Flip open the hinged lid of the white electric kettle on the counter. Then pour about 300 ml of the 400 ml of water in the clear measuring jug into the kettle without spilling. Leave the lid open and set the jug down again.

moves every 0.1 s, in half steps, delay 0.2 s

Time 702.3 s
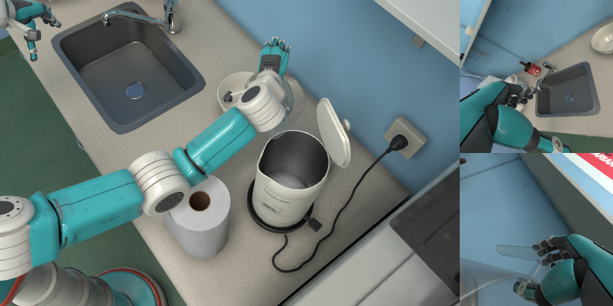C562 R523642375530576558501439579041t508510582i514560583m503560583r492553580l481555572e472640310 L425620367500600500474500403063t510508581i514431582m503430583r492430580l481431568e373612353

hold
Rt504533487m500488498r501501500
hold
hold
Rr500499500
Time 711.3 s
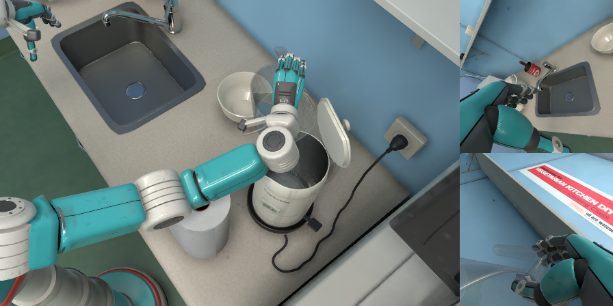C562 R527637364527556579496419559040t511509582i515560583m503559583r492553580l481555572e473644305 L425620367500600500474500403063t510508581i514431582m503430583r492430580l481431568e374612353

R460522538464500499500
R455526538465500498500
R452530536465500498500
R447534533464500499500t502532488i498480498
R446538530464500499500
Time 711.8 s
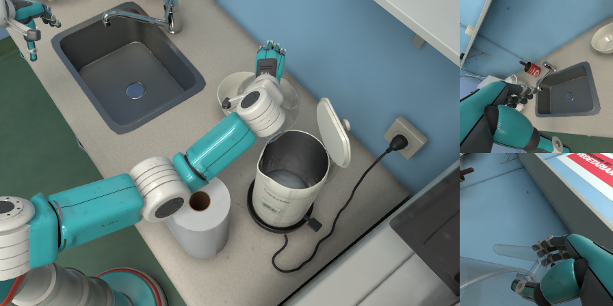C562 R519643374528577557495442581040t511509582i514560583m503559583r492553580l481555572e472642309 L425620367500600500474500403063t510508581i514431582m503430583r492430580l481431568e374612353

R446542526462500498500
R444546520462500498500
R444550516464500499500
R447552511465500498500
R451556504467500498500t500532488m501489498
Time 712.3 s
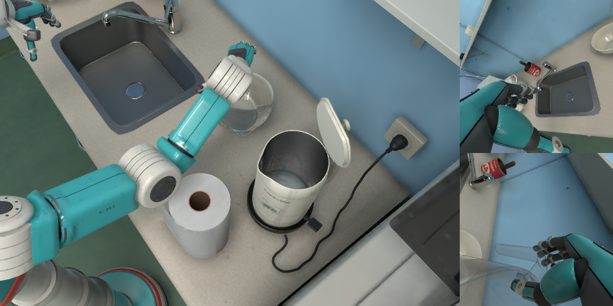C562 R507655382529591529495472596040t511510582i513560583m502559583r492553580l481555572e468642315 L425620367500600500474500403063t510508581i514431582m503430583r492430580l481431568e374611353

R454556496469504499500
R458550489472510501500
R460540486477516501500
R466530482486522502500
R472522481492528503500
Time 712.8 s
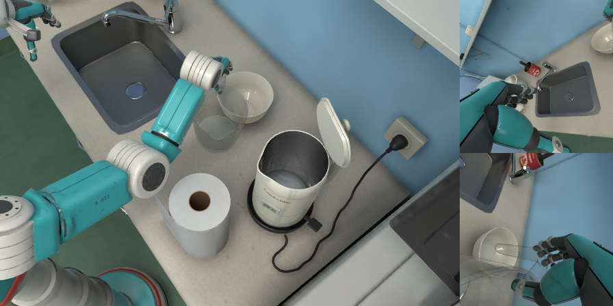C562 R496670383530595501498500600040t511510582i513560583m502560583r492553580l481555572e462645318 L425620367500600500474500403063t510508581i514431582m503430583r492430580l481431568e374611353

R475514478495534502500
R475510478496536503500
R477508479496536503500t499532488
R477508479496536503500
R477508479497538501500
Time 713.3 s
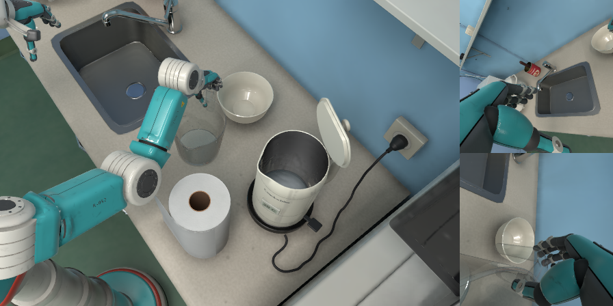C562 R489676379526596486524508597040t511510582i513560583m502560583r492553580l481555572e458652317 L425620367500600500474500403063t510508581i514431582m503430583r492430580l481431568e374611353

R477508479497538501500
R478508477497536501500
R480508478497536501500m501487498r501497500
R480510478498536504500
R479510480498538504500
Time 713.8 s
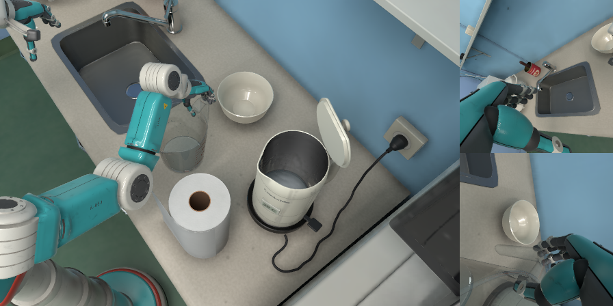C562 R484679374518596477554510584040t509510582i513560583m502560583r492554580l481555572e454656316 L425620367500600500474500403063t510508581i514431582m503430583r492430580l481431568e374611353

R477508479497538501500t502531488r501499500
R478508477497536501500
R478508477499536502500
R480510478498536504500
R480510478496536503500
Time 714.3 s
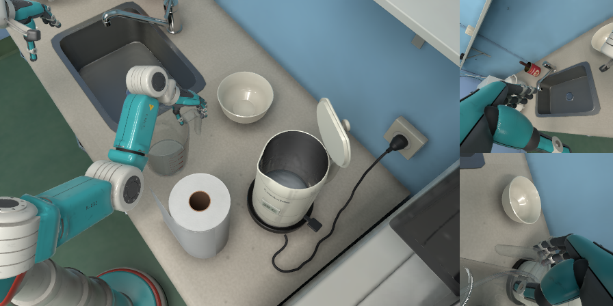C562 R479683369508595471578512561040t509510582i513560583m503560583r492554580l481555572e450658316 L425620367500600500474500403063t510508581i514431582m503430583r492430580l481431568e374611353

R480508478496536503500
R478508477499538502500
R477510479499538502500
R480510478499536502500
R480508478498536504500t503531489i500479498r500498500
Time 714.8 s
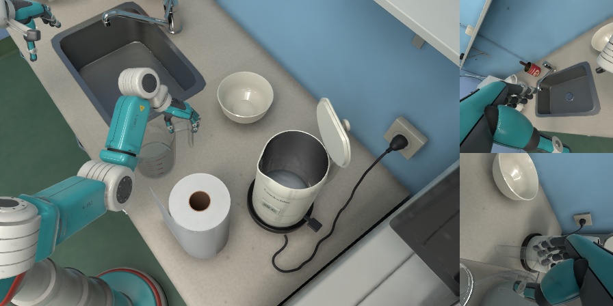C562 R474686364496595469594514532040t509510582i513560583m503560583r492554580l481555572e445660317 L425620367500600500474500403063t510508581i514431582m503430583r492430580l481431568e374611353

R480508478498536504500
R478508477498536504500
R480510478499536502500t503532488r501500500
R480512478499536502500
R482518482499530502500
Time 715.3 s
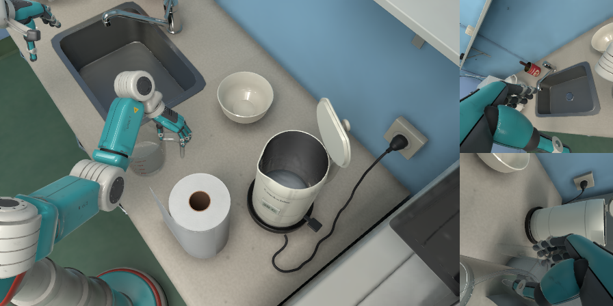C562 R469689359485595472599516500040t511510582i514560583m503560583r492553580l481555572e442661317 L425620367500600500474500403063t510508581i514431582m503430583r492430580l481431568e374611353

R486522484499524502500
R489530487499516502500t501531488r500498500
R491538491499512502500
R494540495
R496538495t500531488r501500500
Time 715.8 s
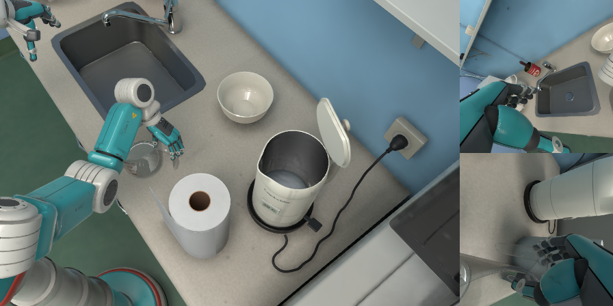C562 R466695355477594475595516475040t511510582i514561583m503560583r492553580l481555572e439662317 L425620367500600500474500403063t510508581i514431582m503430583r492430580l481431568e374611353

R497530496
R497524496
R497516496
R497508496r500498500
R496502498
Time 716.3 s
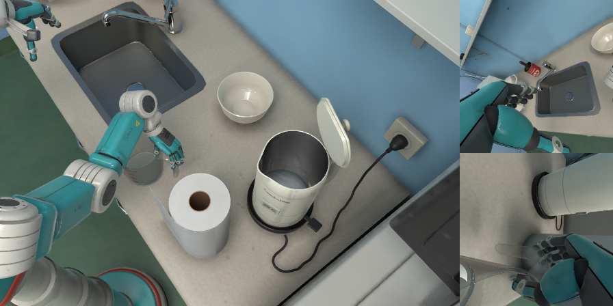C562 R465705355476594475595517473040t511510582i514561583m503560583r492554580l481555572e438662317 L425620367500600500474500403063t510508581i514431582m503430583r492430580l481431568e374611353

R497500496
R497498496r501500500
hold
hold
R497498496t500517497i500489500m500494500
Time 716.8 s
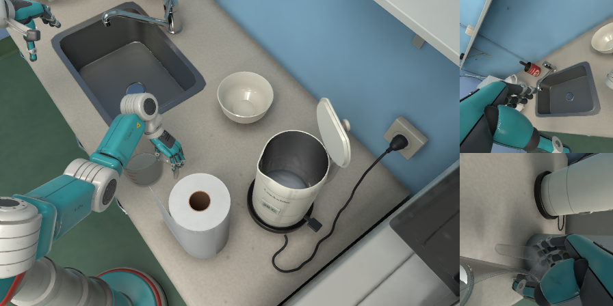C562 R465707355476594476595517473040t510510582i514560583m503560583r492553580l481555572e438661318 L425620367500600500474500403063t510508581i514431582m503430583r492430580l481431568e374611353

Rt500499500i500499500m500499500r500499500
Rt500498500i500502500m500502500r500502500l500501500
Rt500497499i500504500m500504500r500504500l500503500
R497498496501500498500t500488499i500508499m500510500r500511500l500507499
Rt500480497m500508500r500516500l500512495
